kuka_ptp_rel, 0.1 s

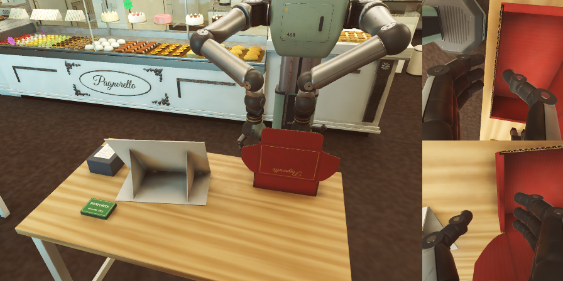R joints 81 29 -101 92 -72 -8 60, 523 -135 920, 0 3 -100, -3 100 3, 60, tips 0 -39 145, 23 38 147, 0 38 147, -23 38 147. L joints 92 10 -122 96 -59 5 -3, 440 33 907, -12 -1 -99, 99 3 -12, 26, tips 0 24 144, 23 -20 146, 0 -20 146, -23 -20 146. Torso joints 856. Base. Camera 1522 0 1642, -80 -25 -55, -28 96 -3

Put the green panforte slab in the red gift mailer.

R: PTP_REL {A1 -0.02, A2 -0.02, A3 -0.01, A4 -0.09, A5 0.03, A6 0.03, A7 -0.07}
R: GRIP(60.8)
L: PTP_REL {A1 0.11, A2 0.00, A3 0.11, A4 0.06, A5 -0.12, A6 0.10, A7 0.06}
L: GRIP(47.8)
L: SET_thumb({thumb_x 0.0, thumb_y 3.3, thumb_z -0.4})
L: SET_index({index_x 0.0, index_y -3.6, index_z -0.4})
L: SET_middle({middle_x 0.0, middle_y -3.3, middle_z -0.4})
L: SET_ring({ring_x 0.0, ring_y -3.6, ring_z -0.4})
